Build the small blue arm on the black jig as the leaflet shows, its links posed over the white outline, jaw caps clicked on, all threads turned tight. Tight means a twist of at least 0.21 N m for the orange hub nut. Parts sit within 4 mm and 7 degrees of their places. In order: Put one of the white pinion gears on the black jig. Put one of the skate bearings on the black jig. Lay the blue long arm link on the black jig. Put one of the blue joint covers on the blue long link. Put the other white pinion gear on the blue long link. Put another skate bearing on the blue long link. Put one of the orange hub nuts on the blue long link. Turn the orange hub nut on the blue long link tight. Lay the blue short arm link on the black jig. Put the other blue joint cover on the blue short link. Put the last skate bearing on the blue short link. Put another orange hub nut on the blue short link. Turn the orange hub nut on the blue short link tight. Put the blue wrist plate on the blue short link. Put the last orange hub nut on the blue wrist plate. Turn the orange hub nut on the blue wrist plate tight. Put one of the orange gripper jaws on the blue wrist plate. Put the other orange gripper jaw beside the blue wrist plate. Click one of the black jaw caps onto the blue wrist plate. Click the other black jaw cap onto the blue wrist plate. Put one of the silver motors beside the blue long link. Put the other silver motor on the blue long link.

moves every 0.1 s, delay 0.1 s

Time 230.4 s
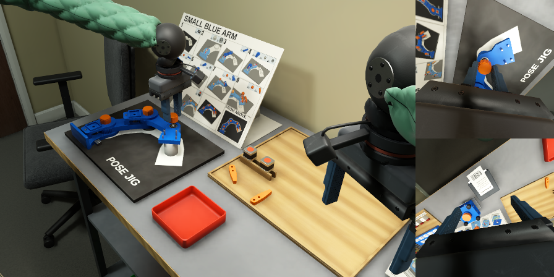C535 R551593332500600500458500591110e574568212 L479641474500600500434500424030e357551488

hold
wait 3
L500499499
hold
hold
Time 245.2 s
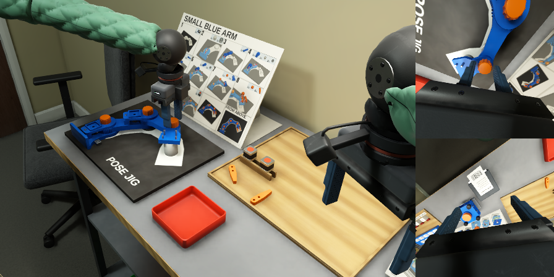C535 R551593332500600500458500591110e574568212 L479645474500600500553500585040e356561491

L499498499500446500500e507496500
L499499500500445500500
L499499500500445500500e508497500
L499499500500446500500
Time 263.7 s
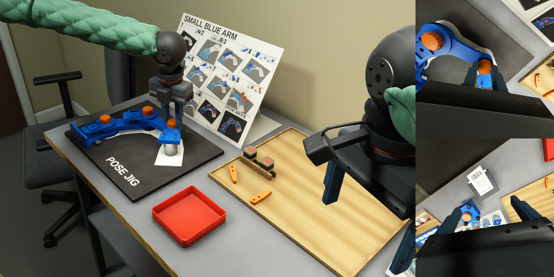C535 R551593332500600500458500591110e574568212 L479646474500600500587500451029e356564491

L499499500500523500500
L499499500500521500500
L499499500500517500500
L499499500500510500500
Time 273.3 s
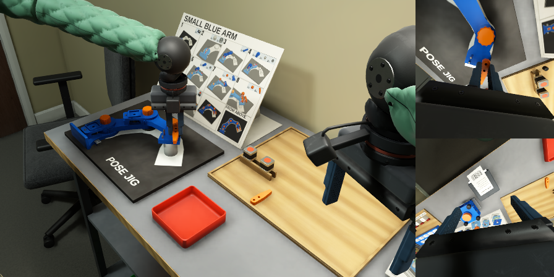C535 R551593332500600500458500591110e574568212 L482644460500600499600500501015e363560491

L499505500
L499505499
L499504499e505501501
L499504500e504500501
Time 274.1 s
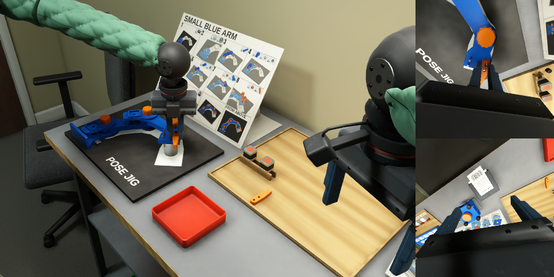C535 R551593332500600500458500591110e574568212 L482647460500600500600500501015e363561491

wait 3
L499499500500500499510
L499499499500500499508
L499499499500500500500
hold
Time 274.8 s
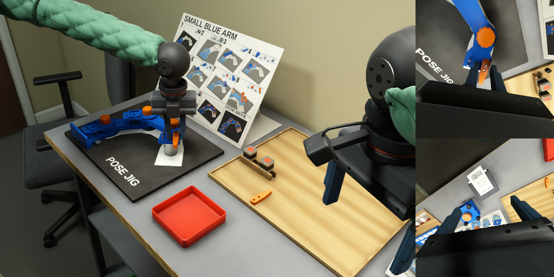C535 R551593332500600500458500591110e574568212 L482647459501600499600499501025e363561491

hold
L498496500
L498492500
L500487499500499500500
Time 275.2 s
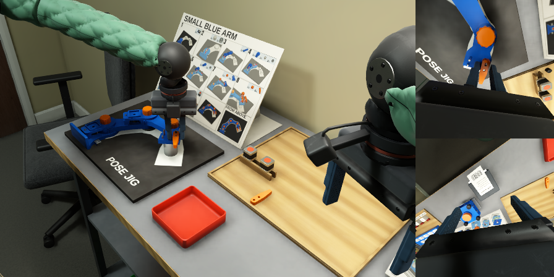C535 R551593332500600500458500591110e574568211 L482647459500600499600500501023e363561491

L502482497500496500507
L508483492500489500500
L515489487500481500500e524491499
L522495482500473500500e534490498
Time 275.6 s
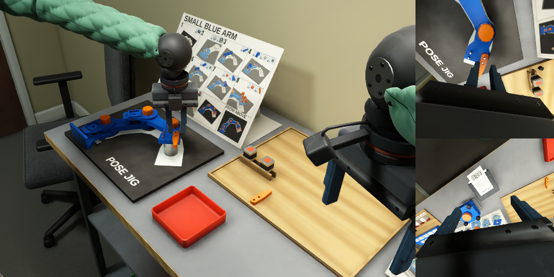C535 R551593332500600500458500591110e574568211 L484641458500600499600500510030e364558491

L528498477500466500500e543491497
L530499475500463500500e545492496
L529498475500463500500e543492495
L529498475500462500500e545493493
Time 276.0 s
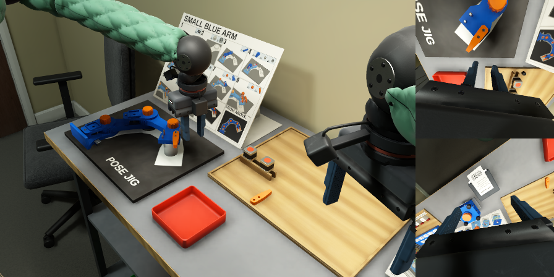C535 R552593332500600500458500591110e574568212 L496640448500600500583500555030e380553489

L530498475500462500500e546493491
L530499474500461499500e546493489
L531499474500461499500e545493488
L530499474500461500500e545493486
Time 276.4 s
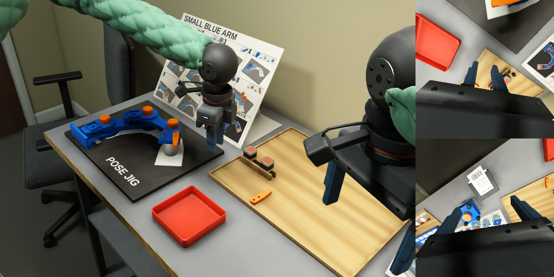C535 R551593332500600500458500591110e574568212 L510640437500600500539500592030e398548485

L530499475500461500500e544492484
L529500475500462499500e542495484
L528501477500465499500e539497484
L525507478499468499500e538501484
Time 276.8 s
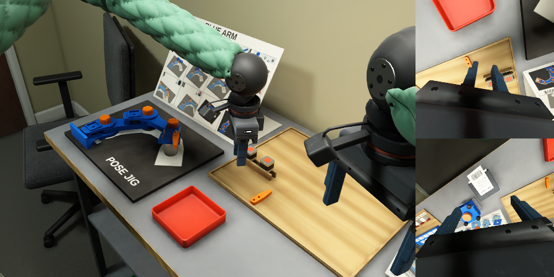C535 R552593332500600500458500591110e574568212 L524640426500600500481500598030e416543478

L520514483500474499500
L514521487500480500500
L508525492500488500500
L504523496500494499500e517515497
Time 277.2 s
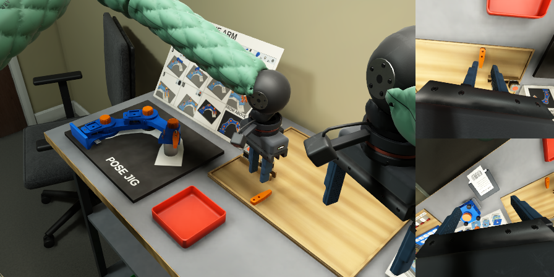C535 R551593332500600500458500591110e574568212 L533646418499600500444500583030e429544472

L501518498500497499500e512512498
L499512500e509511499
L498506500
L499501500
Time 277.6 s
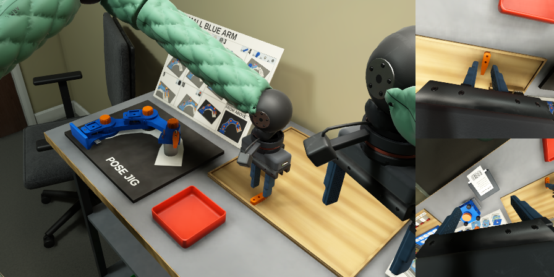C535 R551593332500600500458500591110e574568212 L535655417500600500439500579030e433548472

hold
L498499500
hold
hold
hold
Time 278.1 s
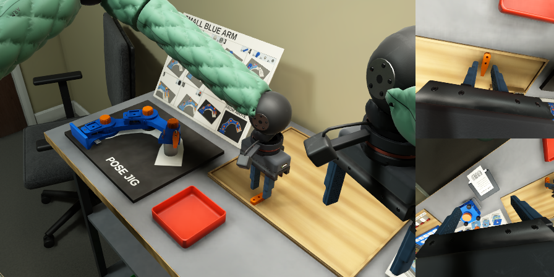C535 R551593332500600500458500591110e574568212 L535656417500600500439500579030e433548472

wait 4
L499502501
L499506502
L499509502
L499510501
L499509500
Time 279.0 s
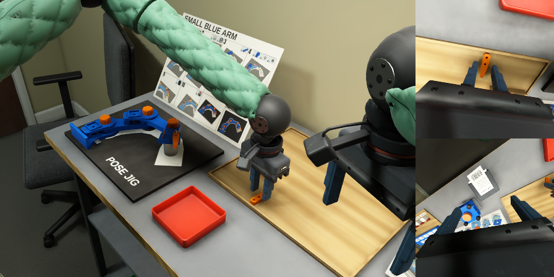C535 R551593332500600500458500591110e574568212 L535659417500600500439500579030e433550472

L499506500
hold
hold
L498498499500501500470
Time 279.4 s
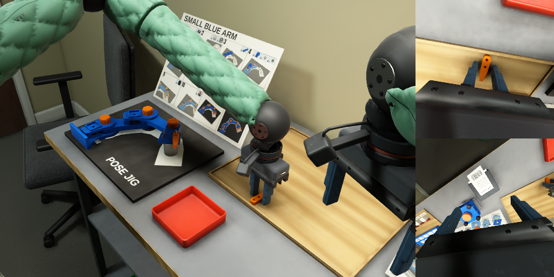C535 R551593332500600500458500591110e574568212 L535662418500600500439500579030e434552472

hold
L499499500
hold
hold
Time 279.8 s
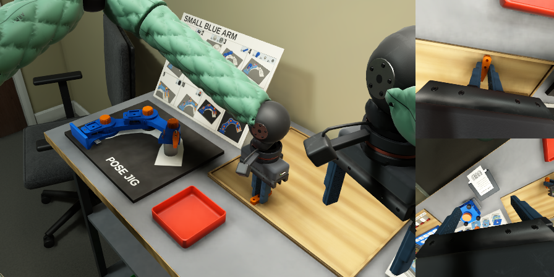C535 R551593332500600500458500591110e574568212 L535662417500600500439500580015e434552472

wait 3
L499495500
L498490500e501498499
L495479502500503500500e496493500
L491467505500508500500e488490503
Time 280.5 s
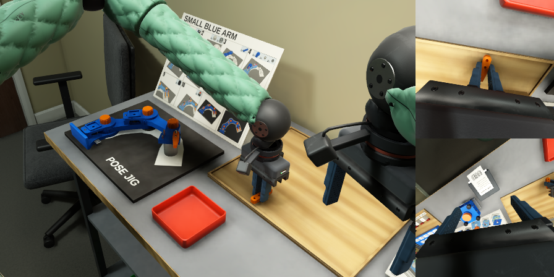C535 R552593332500600500458500591110e574568212 L535660418500600500439500580015e434551472

L483459510500517500500e478488507
L475457515499526500500e469489511
L468461520499534500500e461494515
L464469524500539500500e459500516
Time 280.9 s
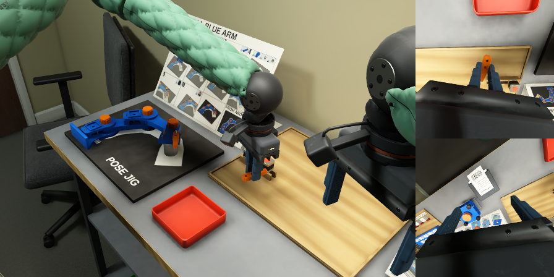C535 R551593332500600500458500591110e574568212 L528645422500600500461500592015e422544476

L463481524500540500500e460507516
L463491523500540501500e463512515
L463497523501541501500e463513514
L463498524501541500500e462515513
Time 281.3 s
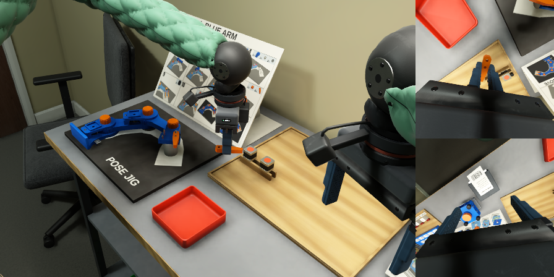C535 R551593332500600500458500591110e574568212 L515636431501600499512501599015e402545483

L462499524500541500500e460516512
L462499523500541500500e460515510
L463499523500540500500e462514507
L463499523500540500500e460515506
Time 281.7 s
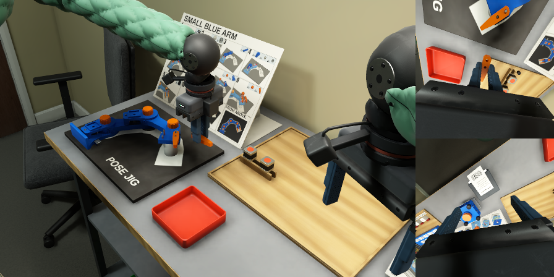C535 R551593332500600500458500591110e574568212 L497636443500600500574500567015e382550488

L464499522500540500500e462514504
L465499522501538500500e464513502
L469499519501533500500e468512501
L475500515500527500500e477511500
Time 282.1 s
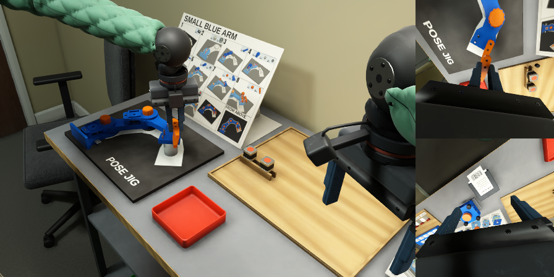C535 R551593332500600500458500591110e574568211 L481636453500600500599500513015e362556490

L482503511500520500500
L489508507500512500500
L495510503
L498509500500502500500
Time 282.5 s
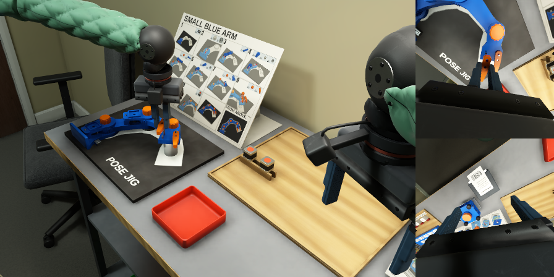C535 R551593332500600500458500591110e574568211 L473638458500600500598499482015e353560490

L499506499
L499503500
hold
hold
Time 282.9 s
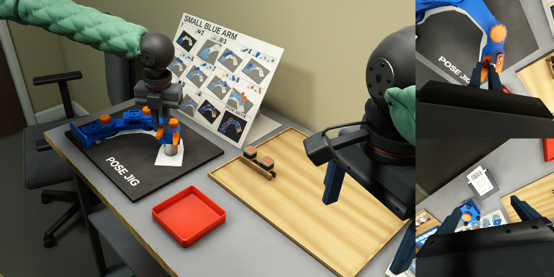C535 R551593332500600500458500591110e574568212 L473641458500600499598500480015e353561490

hold
hold
hold
L499499499
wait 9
L499501500500499500500
L499502500
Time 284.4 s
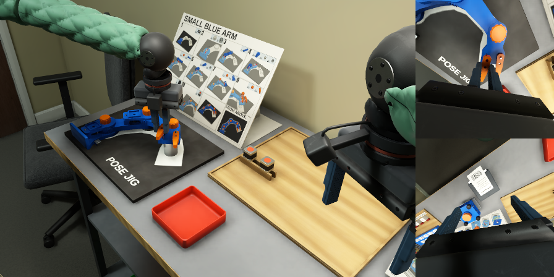C535 R551593332500600500458500591110e574568212 L473641458500600500598500481015e353561490

L499503500
L499504500
L499504500
L499504499
